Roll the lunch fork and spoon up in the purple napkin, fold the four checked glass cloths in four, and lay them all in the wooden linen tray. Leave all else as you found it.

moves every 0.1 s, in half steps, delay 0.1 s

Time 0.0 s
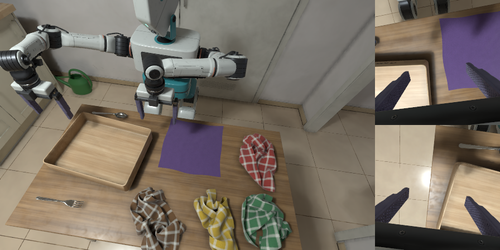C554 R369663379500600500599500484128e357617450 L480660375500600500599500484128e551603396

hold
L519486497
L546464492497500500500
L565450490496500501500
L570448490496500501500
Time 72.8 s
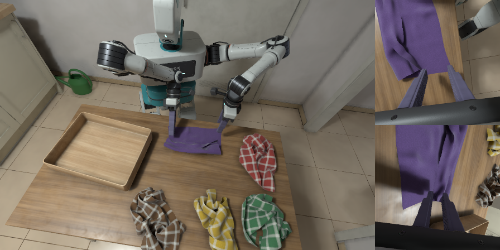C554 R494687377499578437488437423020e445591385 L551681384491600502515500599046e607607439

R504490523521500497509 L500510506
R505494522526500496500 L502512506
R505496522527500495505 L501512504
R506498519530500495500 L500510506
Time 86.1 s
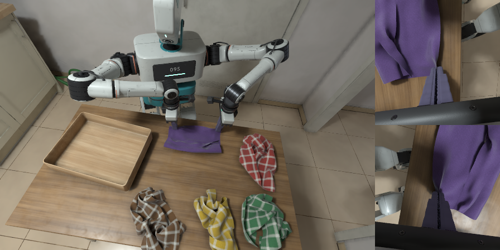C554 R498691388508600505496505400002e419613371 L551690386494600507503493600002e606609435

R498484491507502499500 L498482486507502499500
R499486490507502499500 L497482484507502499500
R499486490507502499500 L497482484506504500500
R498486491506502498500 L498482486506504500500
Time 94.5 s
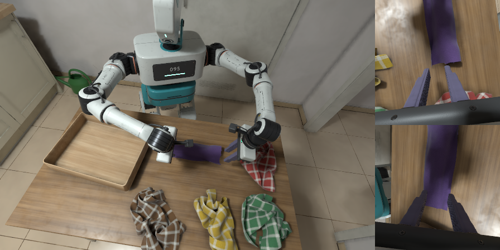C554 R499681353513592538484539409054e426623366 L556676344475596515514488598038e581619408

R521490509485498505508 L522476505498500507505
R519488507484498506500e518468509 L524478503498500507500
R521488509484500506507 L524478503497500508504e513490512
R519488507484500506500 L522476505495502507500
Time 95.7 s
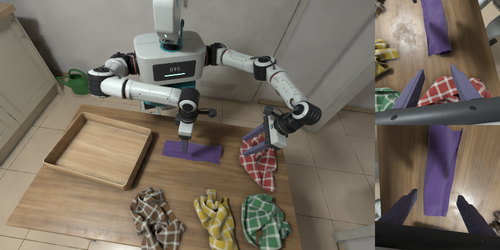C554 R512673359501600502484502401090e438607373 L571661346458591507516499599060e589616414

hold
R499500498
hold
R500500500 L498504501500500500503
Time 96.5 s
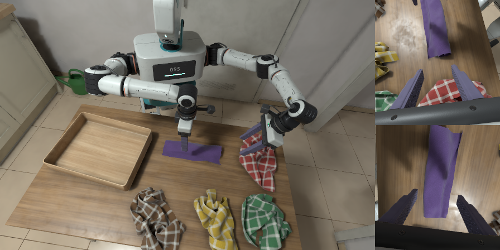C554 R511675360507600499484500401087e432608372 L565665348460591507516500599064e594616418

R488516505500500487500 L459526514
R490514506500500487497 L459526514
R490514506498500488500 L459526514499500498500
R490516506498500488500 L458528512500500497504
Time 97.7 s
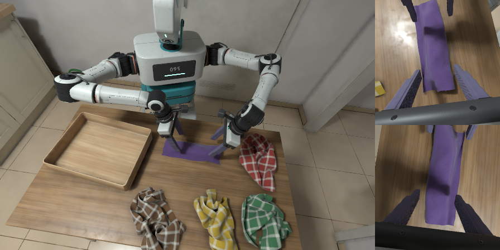C554 R504686363534594495484500401080e406617372 L538683357464593506516500599075e596617419

R497528503500500497500 L474536509
R498530501 L481540506
R498532501 L490544503
R500530500 L497544503
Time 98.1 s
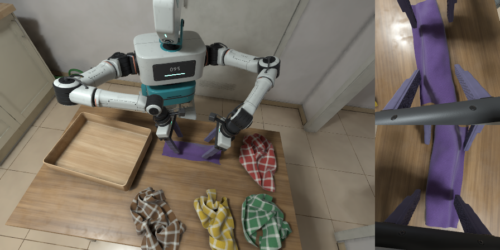C554 R503693364536593495484501401077e405620372 L533692358465593506516500599078e596620418

R500520500e503500500 L500528500
Re501496502 Le497498500
hold
hold
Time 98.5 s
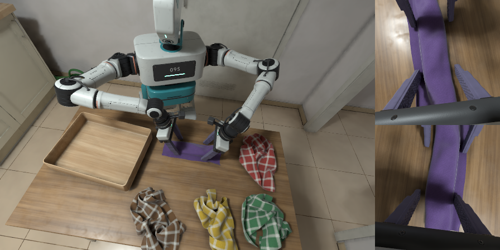C554 R503695364536593495484501401077e405621372 L533695358464593506516500599078e596621417

hold
hold
L498502501
R502502499
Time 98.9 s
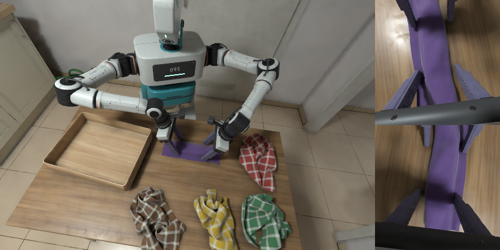C554 R503695364536593495484501401077e405621372 L533695358464593506516500599078e596621417

hold
hold
L500502500
L500504500
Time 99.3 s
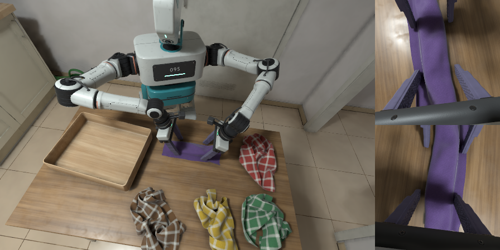C554 R504695363536593495484501401077e406621371 L533695358464593506516500599078e596621417

R501502502
hold
hold
R500502500500500500495 L498504501500500500496
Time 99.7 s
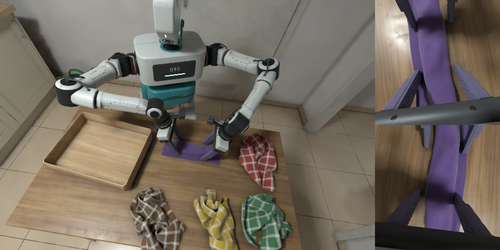C554 R504695364536593495484500401077e406621371 L533695358464593506516500599078e596621417

R500502497 L499504498
R499502496500500500489 L499504496503500500491
R499502493 L499504496
R498502491500500500494 L499504496502500499490
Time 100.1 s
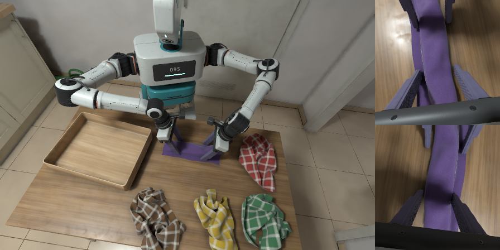C554 R504695363536593494484500401066e406621371 L533695357464593506516500599069e595621417

R499504493 L499504496
R499504493503500500493 L499504496500500500495
R499504493 L498506494
R499504493500500500495 L498506494502500499496
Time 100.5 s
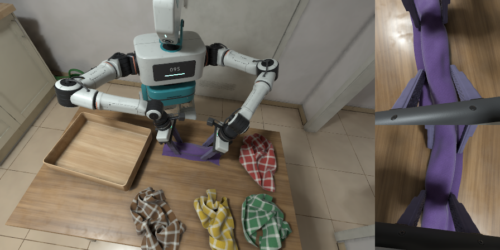C554 R503695361536593495484501401053e405621371 L533695357464593505516500599059e595621417

R498504491 L499506496
R498504491500500500494 L499506496501500502495
R499504493 L499506496501500502500
R499504493501500502494 L499506496502500499496
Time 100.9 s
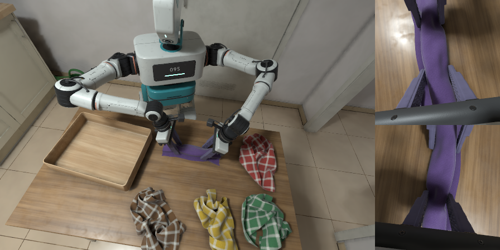C554 R503695360536593494484500401041e405622371 L532695355464593506516500599050e594622416

R498504491 L499508493
R499504493500500500494 L500506494500500500496
R501504492 L500506494
R499504493 L499506496
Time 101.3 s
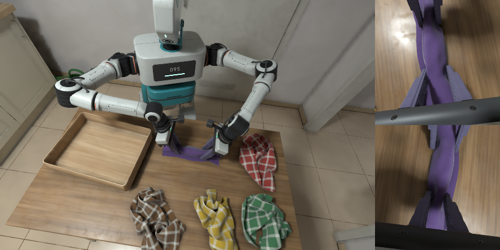C554 R503695359536593494484500401029e405622371 L532695354464593505516500599042e593622415

L499506496
R499504496
hold
hold
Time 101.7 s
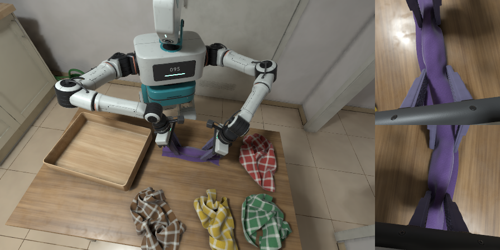C554 R503695358536593494484500401029e405622371 L532695354464593505516500599042e593622415

R500504500503500500497 L500506497502500499497
R502504499
R500504497500500500496 L499506496502500499492
R500504497 L499506496
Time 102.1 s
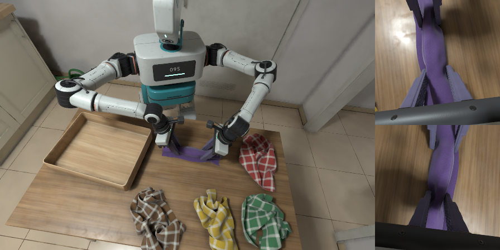C554 R503695357536593495484500401025e405622371 L532695353465593506516500599042e592622414

R500504497500500500497 L499506496500500500490
R500504497 L499506496
R500504497 L500506497
L500506497
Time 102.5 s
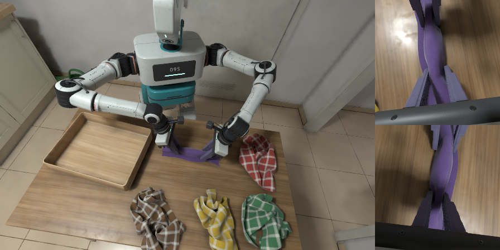C554 R503695357536593494484500401022e405622371 L532695353464593506516500599032e592622414

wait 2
R500504497500502500505 L500506497500500500505
hold
R499504496501500502510 L500506494502500499509
R499504493 L499506493
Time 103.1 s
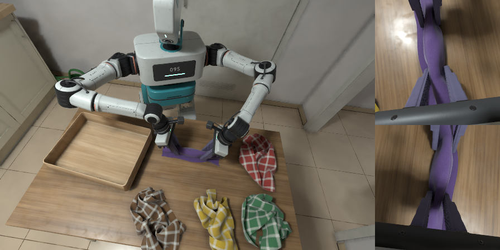C554 R503695357536593494484500401032e405622371 L532695352464593505516500599032e592622413

R499504493500500500504 L499506493500500500508
R498504494 L500506494
R499504493500500500505 L500506494500500500505
L498506494
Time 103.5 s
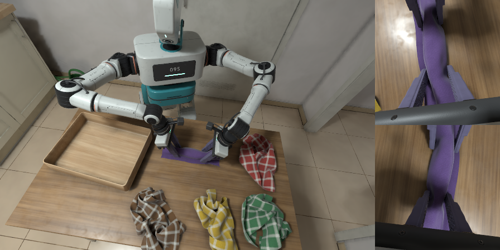C554 R502695356536593494484500401041e405623371 L532695351464593505516500599050e591623413

R500504494500500500505 L498506494503500500504
R499504493 L499506496
R499504493503500500504 L500506494502500499505
R499504496 L499506493
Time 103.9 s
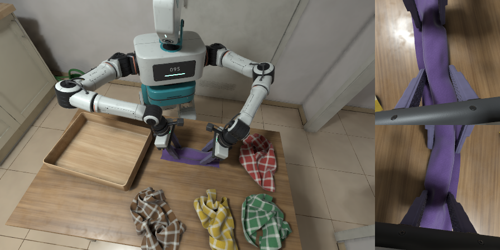C554 R502695354536593494484500401050e405623371 L532695350464593506516500599059e590623412

R499504496500500500505 L499506493500500500505
R499504493 L499506496
R499504493500500500504 L499506496500500500504
R500504494 L498506494
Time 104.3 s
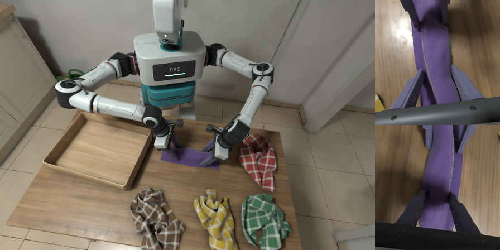C554 R502695353536593494484500401058e405623371 L531695349464593505516500599067e589623412

R499504496501500502505 L499506493502500499505
R499504496 L499506493
R499504493
L500506497
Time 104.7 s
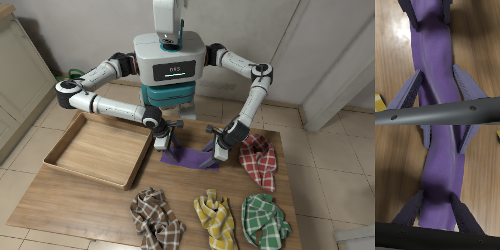C554 R502695352535593494484500401063e405623371 L531695348464593505516500599072e588624411

hold
hold
L500506500
hold
R500504500500500500504 L500506500503500500504
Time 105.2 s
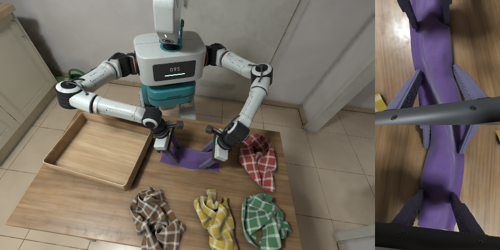C554 R502695352535593494484500401063e405623371 L531695348465593505516500599072e588624411

R500504497 L500506497
R499504496502500499508 L499506496500500500509
R499504496 L499506496
R498504494501500502505 L499506496502500499504
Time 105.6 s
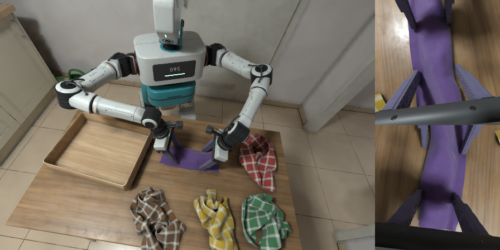C554 R502695351536593494484500401071e405624371 L531695347464593505516501599081e588624410

R499504493 L500506494
R500504494500500500504 L499506496503502500505
R500504494 L499506496
R499504496502500499505 L498506494502500499504
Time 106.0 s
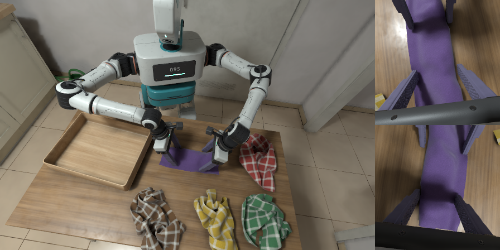C554 R502695350536593494484500401080e405624371 L531695346464593506516500599089e587625409

R499504496 L499506496
R499504493501500502504 L499506496500500500505
R499506493 L500506494
R500506494500500500505 L500506494503500500504
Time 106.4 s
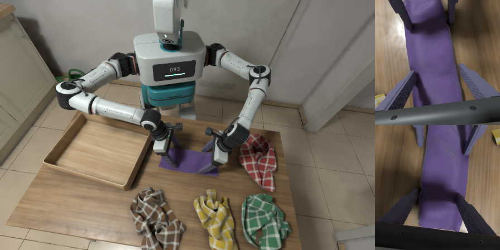C554 R501695349535593494484500401088e405624371 L531695345464593505516501599098e586625409

R499504496 L498506494
R499504496 L498506494
R499504496503500500500
hold
